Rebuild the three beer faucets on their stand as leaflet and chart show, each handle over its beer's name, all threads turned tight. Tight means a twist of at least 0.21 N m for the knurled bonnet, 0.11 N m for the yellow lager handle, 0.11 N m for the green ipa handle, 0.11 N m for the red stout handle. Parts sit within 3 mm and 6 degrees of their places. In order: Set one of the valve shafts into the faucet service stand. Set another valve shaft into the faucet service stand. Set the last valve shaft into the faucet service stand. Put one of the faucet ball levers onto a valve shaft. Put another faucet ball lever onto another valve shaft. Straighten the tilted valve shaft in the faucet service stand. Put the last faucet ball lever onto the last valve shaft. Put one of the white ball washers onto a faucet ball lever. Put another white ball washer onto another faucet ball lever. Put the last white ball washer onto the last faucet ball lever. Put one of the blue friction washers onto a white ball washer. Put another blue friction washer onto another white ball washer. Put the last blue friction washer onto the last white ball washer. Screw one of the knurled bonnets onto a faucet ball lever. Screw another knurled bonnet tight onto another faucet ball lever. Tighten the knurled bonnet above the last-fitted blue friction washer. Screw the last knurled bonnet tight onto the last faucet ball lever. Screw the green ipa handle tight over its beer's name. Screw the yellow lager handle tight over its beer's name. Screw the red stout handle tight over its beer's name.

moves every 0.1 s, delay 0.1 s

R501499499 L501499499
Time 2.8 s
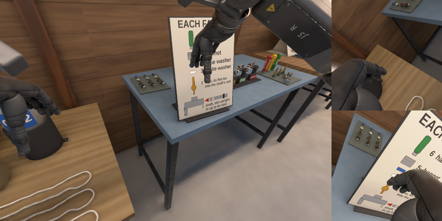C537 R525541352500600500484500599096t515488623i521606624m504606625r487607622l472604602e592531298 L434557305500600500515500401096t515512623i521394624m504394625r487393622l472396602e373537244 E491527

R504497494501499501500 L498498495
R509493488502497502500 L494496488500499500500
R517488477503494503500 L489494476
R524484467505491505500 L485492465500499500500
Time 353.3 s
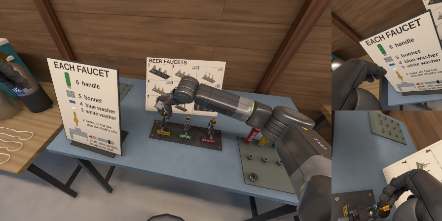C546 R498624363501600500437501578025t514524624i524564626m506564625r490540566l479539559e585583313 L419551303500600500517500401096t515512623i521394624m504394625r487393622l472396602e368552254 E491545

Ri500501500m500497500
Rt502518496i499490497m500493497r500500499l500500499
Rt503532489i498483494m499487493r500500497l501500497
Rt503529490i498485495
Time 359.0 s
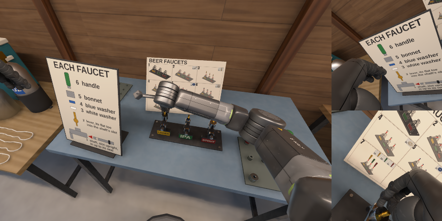C546 R498623364499600501510500599000t509562614i525553624m502562628r490543555l478542551e572588315 L419551303500600500517500401096t515512623i521394624m504394625r487393622l472396602e368552253 E491545

R502503495499500499500t502492504i497494497m504493497r500501499l500500499
R501503494t501486508i499498499m503498500r500501498l500501498
Rt500482509i500501500m501500501
R500503493499495500500t498476510i501505500m501504501r500499502l500499501
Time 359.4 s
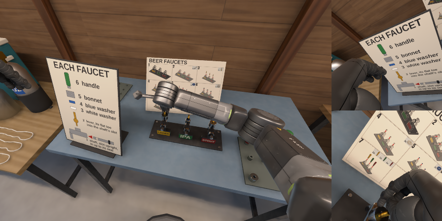C546 R498623364500600501511499599000t516564612i524554624m505553625r490543555l478542550e571588315 L419551303500600500517500401096t515512623i521394624m504394625r487393622l472396602e368552253 E491545

R500504493499487500500t498464511i500511500m501512501r500498506l501499505e511497499
R500504494499468499500t498459511i501515500m501517501r500497510l501497510e526493496
R500505493499451499500t497454511i501514501r500498508e535490493
R500507490499443499500t498451511i500507501
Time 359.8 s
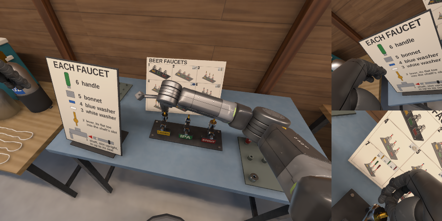C546 R498622365500600500493500600000t516559613i525564624m506564627r490541560l478541554e576586315 L419551303500600500517500401096t515512623i521394624m504394625r487393622l472396602e368552253 E491545

R502511488499444500500t499452509i499502501r500500502e530489492
R504511488499447500500t501449508m500500499r500500502e520488496
R506512488499450500500t503446507i499499500e511493498
R505511493500452500500t508464501m500499499
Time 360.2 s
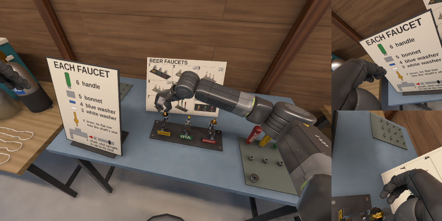C546 R497621364501600499427501568026t511530622i525571625m506571627r490540565l478540559e586579313 L419551303501600500517500401096t515512623i521394624m504394625r487393622l472396602e368552252 E491545

R501502501501452502500t501507501
R500500502500451501500t499523501
R500499500500449501500t498523500
R500498499500445501500t499513499
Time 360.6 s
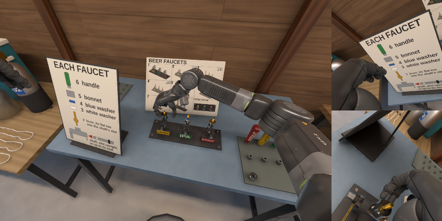C546 R498624363501600500400501509044t516511625i524570625m506570626r490540566l478540559e582579316 L419550303500600500517500401096t515512623i521394624m504394625r487393622l472396602e368552254 E491545

R500498498500442501500i499499501
R501498498500441500500t500499500i499500500m500498499e435480516
R501498498500456500500t500503500i500495500m500494499
R501498499500481500500i500494500
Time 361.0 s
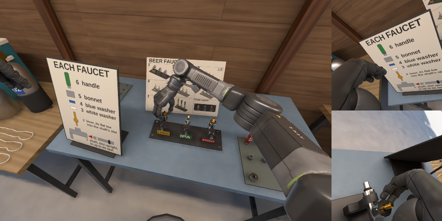C546 R498624362500600500422500437032t515523624i524570626m506570626r490540566l478540559e562576321 L419550303500600500517500401096t515512623i521394624m504394625r487393622l472396602e368552253 E491545

R503500500500514499500t500504500
R503500500501540499500t500504500e547510493
R504499500501555499500t501508498i499495498m500497499r500500499
R503499500501559500500t502524492i498486495m500489495r500500497l501500498
